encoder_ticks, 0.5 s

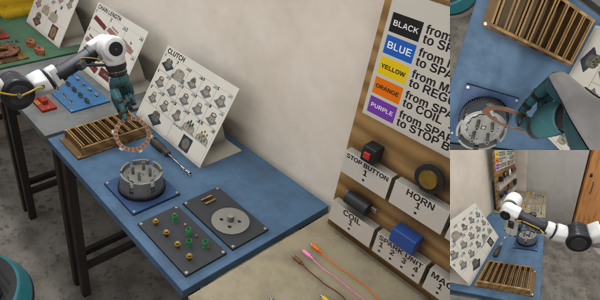R joints 54 10 57 -8 -107 -80, 554 -414 1044, -19 -74 -64, 31 58 -76, 0, tips 16 40 124, 16 53 125, 7 45 63, -10 43 56, -22 42 51. Torso joints 432. Base. Camera -190 -1542 1852, 61 56 -57, 71 -70 7
2661,2164,2701,1955,828,1141,0,16,40,124,16,53,125,7,45,63,-10,43,56,-22,42,51,432,0,0,2048

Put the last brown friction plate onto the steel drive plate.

2469,2189,2938,1867,873,793,0,17,47,121,17,45,122,6,45,62,-10,43,55,-22,42,51,432,0,0,2048
